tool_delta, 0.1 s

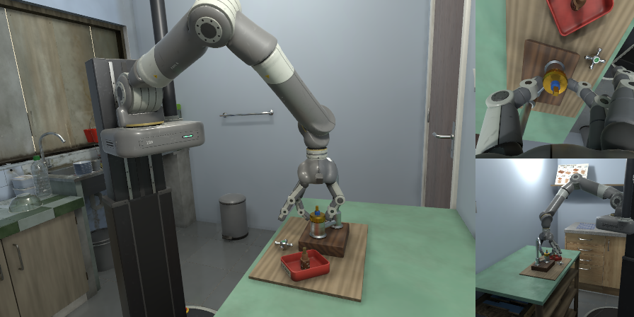R 217 358 844, -1 100 0, -97 -1 23, 39, tips 0 -32 175, 30 106 171, 0 30 177, -30 105 172. Base. Camera 473, -1 20 98, 100 8 0

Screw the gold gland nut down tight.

R502500501500500504484t500536484i500493504m500446471r500504497 B500500500
